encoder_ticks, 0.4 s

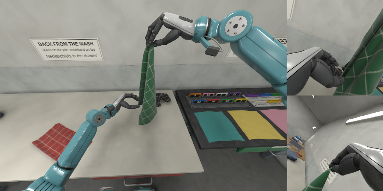R joints 86 42 -59 102 111 -34 -18, 490 -23 1402, 26 70 -67, 23 63 75, 0, tips 10 44 123, 21 46 124, 5 54 127. L joints 15 16 -21 106 48 -38 45, 508 37 1093, 17 -92 -37, -98 -12 -14, 36, tips 15 -21 124, 21 -72 125, 4 -72 125. Torso joints 437. Base. Head 0 42. Camera 115 0 1501, 74 0 -67, 0 -100 0
3028,2528,1382,3208,3313,1662,1840,0,10,44,123,21,46,124,5,54,127,2224,2233,1814,3258,2597,1621,2556,36,15,-21,124,21,-72,125,4,-72,125,437,0,0,2048,2048,2528

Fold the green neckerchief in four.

3028,2528,1382,3208,3314,1662,1840,0,19,73,109,19,28,115,5,39,120,2226,2229,1808,3242,2600,1633,2547,36,15,-21,124,21,-72,125,4,-73,125,437,0,0,2048,2048,2529
